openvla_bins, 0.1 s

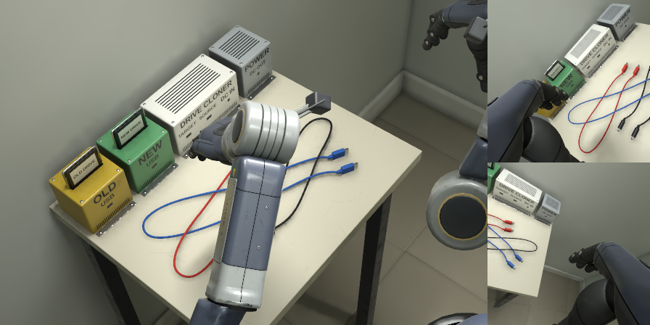R 320 -149 1073, 8 62 78, -55 -63 55, 96, tips 15 -12 123, 21 106 124, 4 106 125, -13 107 122, -28 104 102. L -9 14 1079, 8 62 78, 55 63 -55, 96, tips 15 12 123, 21 -106 124, 4 -106 125, -13 -107 122, -28 -104 102. Base. Camera 1112, -7 -62 -78

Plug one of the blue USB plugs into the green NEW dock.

128 128 128 128 128 128 255 128 128 128 128 128 128 128 128 128 128 128 128 128 128 128 128 128 128 128 128 128 255 128 128 128 128 128 128 128 128 128 128 128 128 128 128 128 148 118 129
